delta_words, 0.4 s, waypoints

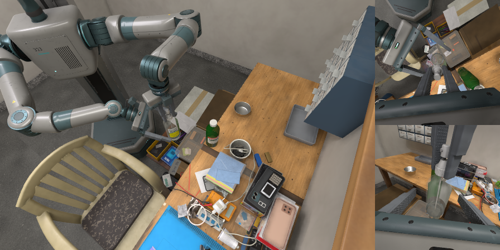R -128 740 438, 90 42 -14, -15 0 -99, 128. L -127 652 438, 1 100 -1, 83 0 56, 31. Camera 884, -6 86 51, 100 7 0

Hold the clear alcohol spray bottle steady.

R right 0 L left 12 away 1 tipaway 0 close 30
